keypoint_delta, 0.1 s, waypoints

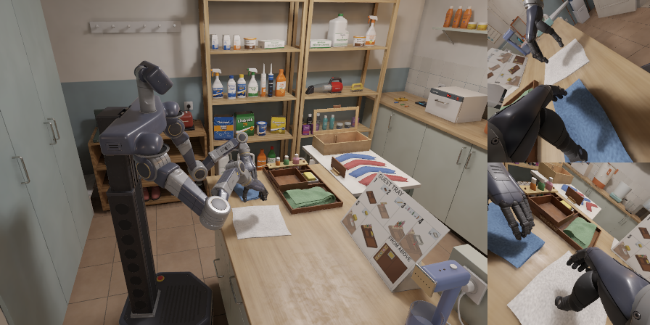R 51 833 1292, -6 99 13, 89 0 45, 68, tips 15 5 124, 21 88 125, 4 88 125, -13 89 121, -28 91 109. L 15 875 1524, 0 100 -1, -30 1 95, 96, tips 15 18 120, 21 -112 121, 4 -112 122, -12 -113 119, -29 -110 98. Base. Camera 927, 0 45 90, 100 -1 0

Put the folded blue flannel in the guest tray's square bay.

R501500501494500497503500500t500500500i500499500m500500500r500500500l500500500 L504526504502500500499501499t500500500i500500500m500500500r500500500l501501501 B500500500
